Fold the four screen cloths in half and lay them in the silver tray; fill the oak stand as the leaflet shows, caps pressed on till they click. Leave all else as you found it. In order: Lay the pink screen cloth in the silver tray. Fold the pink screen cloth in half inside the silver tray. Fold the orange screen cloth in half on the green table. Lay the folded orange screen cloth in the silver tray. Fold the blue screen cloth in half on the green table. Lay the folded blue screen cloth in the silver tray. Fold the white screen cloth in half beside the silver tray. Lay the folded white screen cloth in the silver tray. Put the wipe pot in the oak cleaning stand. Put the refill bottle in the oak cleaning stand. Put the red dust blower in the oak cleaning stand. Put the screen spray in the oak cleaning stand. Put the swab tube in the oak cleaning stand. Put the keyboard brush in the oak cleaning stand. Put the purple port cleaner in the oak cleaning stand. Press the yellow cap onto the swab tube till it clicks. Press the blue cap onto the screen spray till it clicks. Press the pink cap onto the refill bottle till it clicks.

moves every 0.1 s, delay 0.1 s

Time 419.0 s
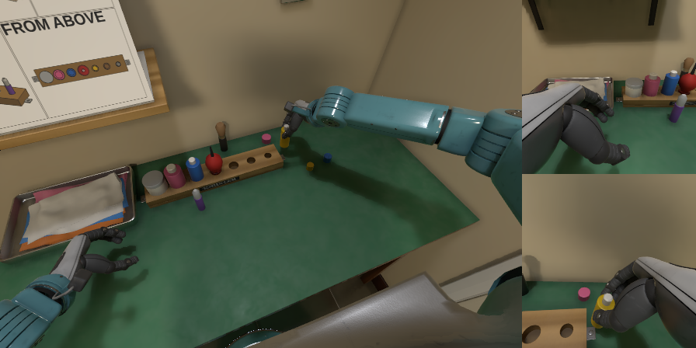C553 R515624380456590505513501599022t516527624i521564625m504564625e590566310 L427627294546579541567500426052t515486624i521419626m504420625e389590190 E480553

R459502484500490500500e479504508
R463501486500491500500e480502507
R467501488500492501500e481503506
R470502489500493501500t501512497e482504505
R473503490500494500500m500494498
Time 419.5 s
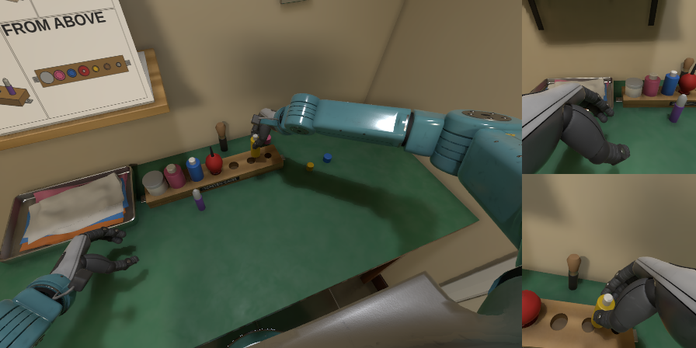C553 R493625372456590497495501600022t515527624i521564625m504564625e579569314 L427627294546579541567500426052t515486624i521419626m504420625e390590190 E480553

R476503490500495500500i500494499
R480503492500496500500t501513497
R484503494
R489503496500499500500
R492503497i500493498
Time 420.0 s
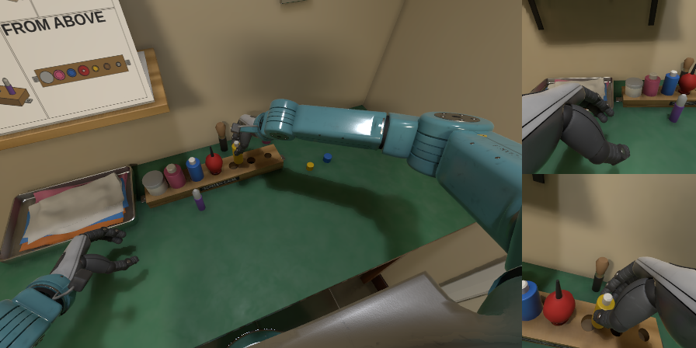C553 R481627367456590493487501599022t515528624i521564625m504564625e571572315 L427627294546579541567500426052t515486624i521419626m504420625e390590190 E480553

R495503498
R495503498t501513497i499492498
R497502499
R498502499
hold
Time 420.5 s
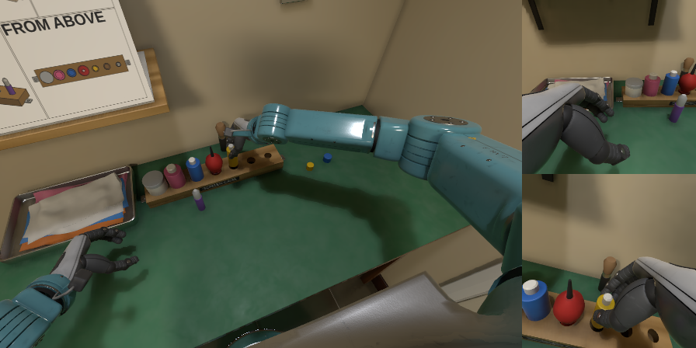C553 R478628366456590493486501599022t515528624i521564625m504564625e569573315 L427627294546579541567500426052t515486624i521419626m504420625e390590190 E480553

hold
hold
R500500500501500500500
R501500499
R501501499501500500500
hold
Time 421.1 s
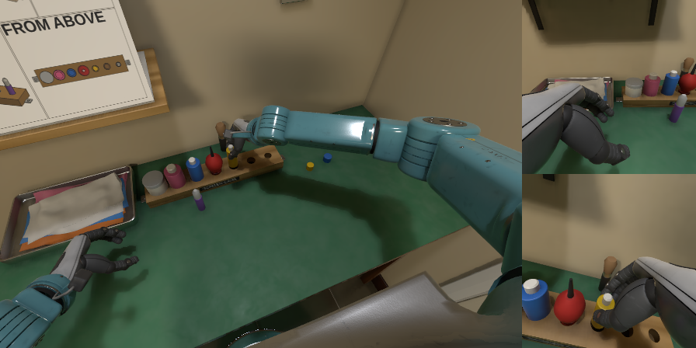C553 R478629366456590494486500599022t515528624i521564625m504564625e569573315 L427627294546579541567500426052t515486624i521419626m504420625e390590190 E480553

R500501499
R500502499
R500503500
R500503501
R500503500
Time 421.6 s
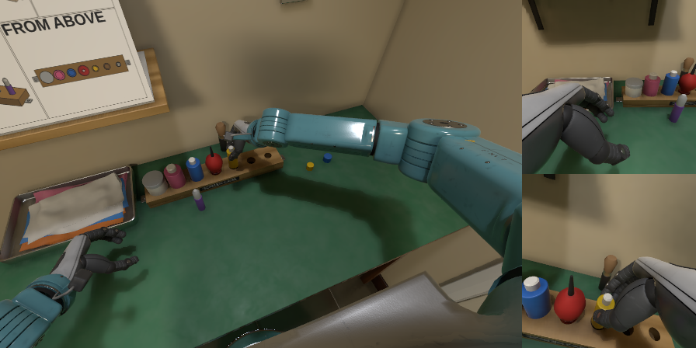C553 R478630365456590494486499599022t515528624i521564625m504564625e569574314 L427627294546579541567500426052t515486624i521419626m504420625e389590190 E480553

R500503499
R500503500
R500504500
R500505500
R500505500
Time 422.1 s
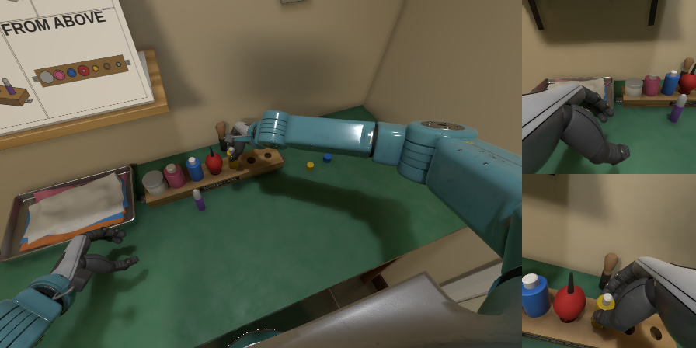C553 R478631365456590494486499599022t515528624i521564625m504564625e568575314 L427627294546579541567500426052t515486624i521419626m504420625e390590190 E480553

R500505500
R500505500
R500504500
R500504500
R500503500
